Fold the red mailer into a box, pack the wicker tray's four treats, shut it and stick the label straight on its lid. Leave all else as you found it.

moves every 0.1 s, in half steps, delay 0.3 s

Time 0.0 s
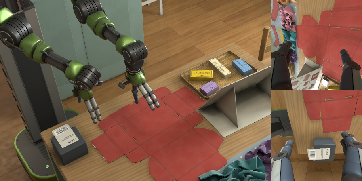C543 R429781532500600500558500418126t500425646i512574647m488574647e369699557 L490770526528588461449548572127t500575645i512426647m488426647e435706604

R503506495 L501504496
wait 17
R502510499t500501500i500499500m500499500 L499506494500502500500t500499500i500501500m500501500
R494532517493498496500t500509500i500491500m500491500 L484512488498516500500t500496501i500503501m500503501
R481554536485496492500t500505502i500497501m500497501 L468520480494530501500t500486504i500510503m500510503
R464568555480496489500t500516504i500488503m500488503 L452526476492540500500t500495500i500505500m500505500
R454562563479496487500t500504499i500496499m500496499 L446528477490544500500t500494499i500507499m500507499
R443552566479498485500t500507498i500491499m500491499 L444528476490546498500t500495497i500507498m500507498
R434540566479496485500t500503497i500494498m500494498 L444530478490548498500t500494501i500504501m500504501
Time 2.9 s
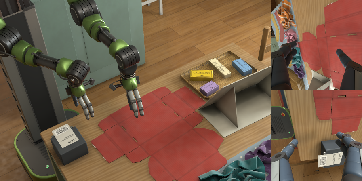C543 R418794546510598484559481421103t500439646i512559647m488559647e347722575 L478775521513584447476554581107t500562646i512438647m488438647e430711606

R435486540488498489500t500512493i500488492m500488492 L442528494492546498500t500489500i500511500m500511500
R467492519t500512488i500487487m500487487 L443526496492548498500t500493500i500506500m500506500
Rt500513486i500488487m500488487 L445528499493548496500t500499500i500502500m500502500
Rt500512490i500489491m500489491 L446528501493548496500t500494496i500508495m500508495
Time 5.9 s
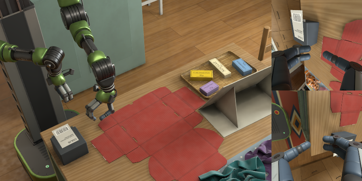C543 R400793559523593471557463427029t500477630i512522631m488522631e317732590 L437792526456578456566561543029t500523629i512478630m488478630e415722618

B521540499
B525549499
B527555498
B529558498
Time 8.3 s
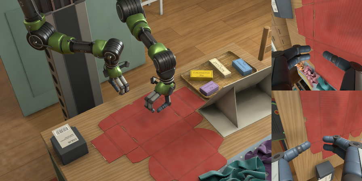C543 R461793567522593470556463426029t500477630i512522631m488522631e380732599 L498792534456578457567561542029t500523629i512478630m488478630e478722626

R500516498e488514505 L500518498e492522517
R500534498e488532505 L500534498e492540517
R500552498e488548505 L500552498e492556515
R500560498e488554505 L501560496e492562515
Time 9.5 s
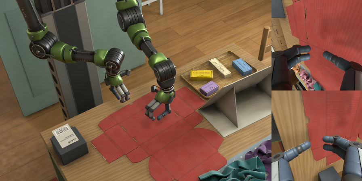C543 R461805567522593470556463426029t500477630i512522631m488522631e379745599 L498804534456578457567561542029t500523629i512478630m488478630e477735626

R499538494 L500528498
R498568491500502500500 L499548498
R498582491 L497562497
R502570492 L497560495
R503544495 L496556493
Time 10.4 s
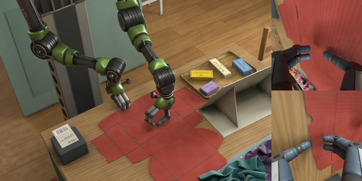C543 R461818566522593470555463425028t500477629i512522631m488522631e381744598 L497814534455578457567561542029t500523629i512478630m488478630e478733623

Rt500497502 L497516495t500506504
hold
Rt500496502 Lt500508505
R506506493 Lt500509505
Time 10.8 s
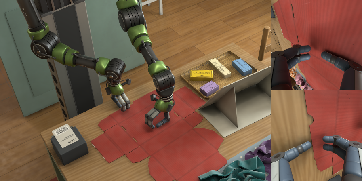C543 R461818566522593470555463425027t500479628i512522631m488522631e381744598 L497817533456579457567561542025t500519626i512478630m488478630e479732621

R510506486t500495503 Lt500510506
R513506481 Lt500510506
R513508479 Lt500511506
R510508484493500494500 Lt500511506
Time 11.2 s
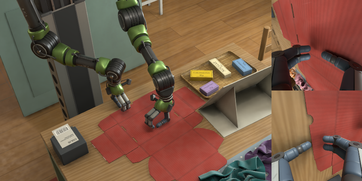C543 R461818566522593470555463425027t500478628i512522631m488522631e381744598 L497816533456579457568560542025t500519627i512478630m488478630e479732621

R507506489481500485500 Lt500512506
R504502493468500478500 Lt500512506
R501498496462500472500t500499503 Lt500513506
R501492496460500472500 Lt500513506
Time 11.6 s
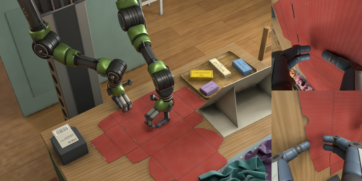C543 R463817564523592469555462426030t500475629i512522631m488522631e383744597 L497816533456579457568560542026t500520628i512478630m488478630e479732621

R501482496462500472500 Lt500513506
R504474493471500476500t500500502 Lt500514506
R506468491481500485500t500502501 Lt500514506
R509464488t500504499 Lt500514506
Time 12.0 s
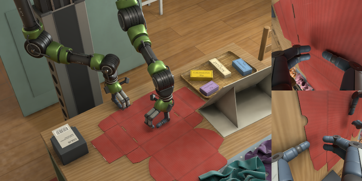C543 R463815564535580451548440436031t500474631i512522631m488522631e373745601 L497816533457579457568560542027t500521628i512478630m488478630e479732621

R514462487t500506498 Lt500514506
R517464481t500506497
R515468479 Lt500514506
R522476468
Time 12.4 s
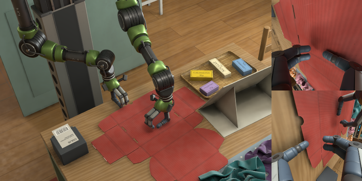C543 R463810563542571444542430443032t500473632i512522631m488522631e366745603 L497816532457579457568560542028t500523629i512478630m488478630e479732621

R535488451t500500499
R547496435 Lt500515506
R553498426
R555502425
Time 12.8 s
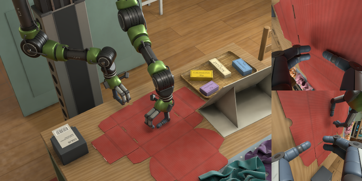C543 R466804559542571443542429443028t500477630i512522631m488522631e368745603 L497816532457579457568560542028t500522629i512478630m488478630e479732621

R552512428
R546524439
R534532453 Lt500516506
R525534467
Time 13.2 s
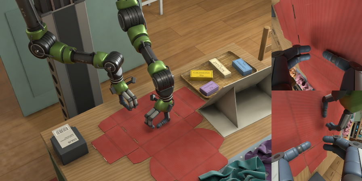C543 R473803549542571443542429443028t500477629i512522631m488522631e379745599 L497816532457579457568560542028t500523629i512478630m488478630e479732621

R516534477
R513528482
R509522488
R506516491
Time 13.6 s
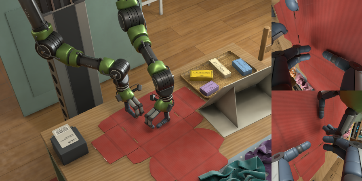C543 R480808540542571443542429443028t500477629i512522631m488522631e387743595 L497816532457579457568560542028t500523629i512478630m488478630e479732621

R506510493
R492492508t500498500i500501500m500501500 Lt500517505
R469458536
R437444557500494500500t500494500i500506500m500506500
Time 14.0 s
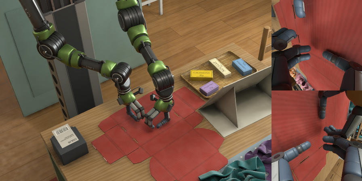C543 R481810539542571443542429443028t500477629i512522631m488522631e390742593 L497816532457579457568560542028t500523629i512478630m488478630e479732621

R410454565500488500500 Lt500517506
R400476546500480500500t500493500i500508500m500508500 Lt500517506
R408494515502472500500t500495500 Lt500517506
R419504484501468502500t500494503i500507503m500507503
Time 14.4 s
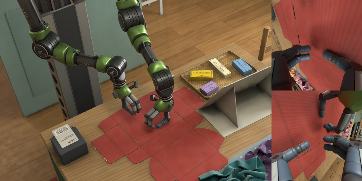C543 R475804545543571444543429444035t500473629i512525631m488525631e383744597 L497816532457579457568560542029t500523629i512478630m488478630e479732621

R426514465501466502500
R425524455501464502500t500494507i500506507m500506507
R422532448501464502500
R433532455500472502500
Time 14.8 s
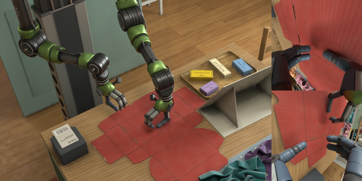C543 R461801549550571451550430450047t500467630i512532631m488532631e367745604 L497815532457579457568560542029t500524629i512478630m488478630e479732621

R458522471500484502500
hold
R499506494
hold
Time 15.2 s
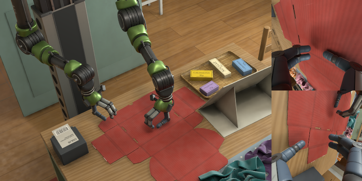C543 R447806541559572463561430461060t500461637i512538638m488538638e362745608 L497815532457579457568560542029t500523629i512478630m488478630e479732621

R505506497500500500500
hold
hold
R509506513505506505500t500502498i500499498m500499498
R518506527510514511500t500506499i500496499m500496499
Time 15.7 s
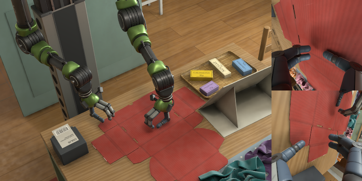C543 R446806540559572464561430463060t500461637i512538638m488538638e362745609 L497815532457579457568560542029t500523629i512478630m488478630e479732621

R525508539513518515500t500503496i500497496m500497496
R528510544515520516500t500505498i500496499m500496499
R530512544515520516500t500512496i500491498m500491498
R531512543517520516500t500503495i500496495m500497495
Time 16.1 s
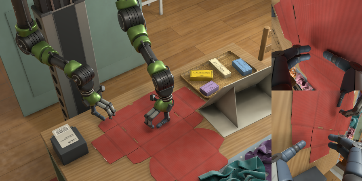C543 R447806543555575463562434458054t500465636i512536637m488536637e362745608 L497815532457579457568560542029t500523629i512478630m488478630e479732621

R533514541517520516500t500500496i500498495
R535514542517520516500t500501497m500501496
R536518546517520516500t500503500i500496499m500496499
R538520548515520516500t500506498i500495499m500495499
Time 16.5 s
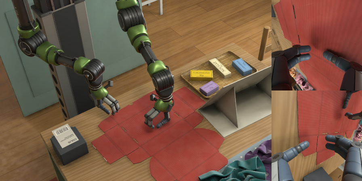C543 R451808551543582464562443445040t500472631i512529633m488529633e366745605 L497815532457579457568560542029t500523629i512478630m488478630e479732621

R536524548517520516500t500512495i500489497m500490497
R533528541515518516500t500503500i500495500m500495500
R528540527512514511500t500506498i500495499m500495499 Lt500516506
R523550514t500496503i500501502m500500502
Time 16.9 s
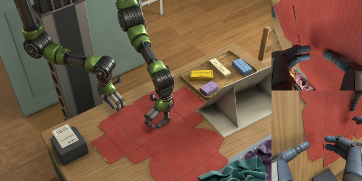C543 R456810559531589467559454433035t500475629i512526630m488527630e373745601 L497815532457579457568560542029t500523629i512478630m488478630e479732621

R516544504t500497502i500501501
Rm500501501
R504512499502500500500
hold
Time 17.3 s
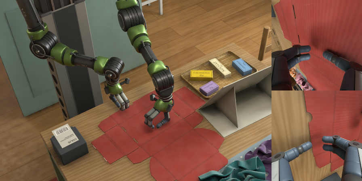C543 R461817564523592470556462427026t500479628i512521630m488522630e380744598 L497815532457579457568560542029t500523629i512478630m488478630e479732621

hold
Rt500497502
R506506491
R512506484t500496502
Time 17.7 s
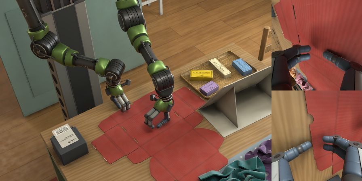C543 R461818565523593470556463426027t500478628i512522631m488522631e382744598 L497815532457579457568560542029t500523629i512478630m488478630e479732621

R515506479
R515508479t500496502
R510506484493500494500
R507504489481500485500t500497503
R504502493468500478500
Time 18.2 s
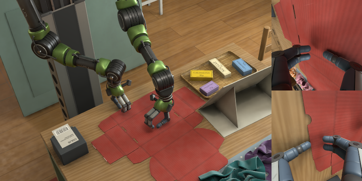C543 R462818564522593471556463426028t500477629i512522631m488522631e383744597 L497815532457579457568560542029t500523629i512478630m488478630e479732621

R503498495462500472500t500500503
R503492495462500472500 Lt500516506
R503482495462500470500t500501502
R504474493469500476500
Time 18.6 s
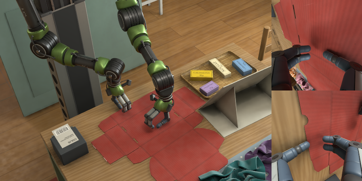C543 R463817563528589464554454429031t500474629i512522631m488522631e380745598 L497815532457579457568560542029t500524630i512478630m488478630e479732620

R507468489t500504500
R512464486t500506499
R514464483t500508498
R517470481t500509497 Lt500515506
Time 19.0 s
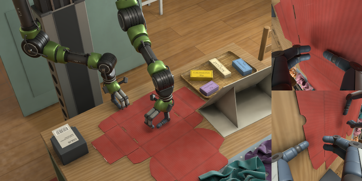C543 R462814563540575447545433441034t500471632i512522631m488522631e368745603 L497815532457579457568560542030t500524630i512478630m488478630e479732620

R509484488t500504497
Rt500500499
hold
Rt500498500
